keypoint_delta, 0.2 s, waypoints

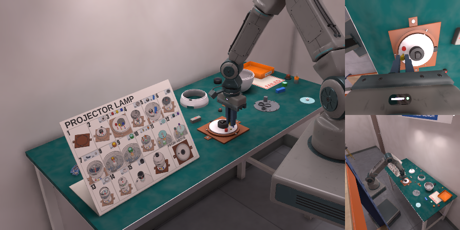R 189 731 1260, 1 100 0, -59 0 80, 12. Base. Camera 790, -2 48 88, 100 5 0

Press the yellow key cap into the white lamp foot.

R500500500492500511506499491 B500500500
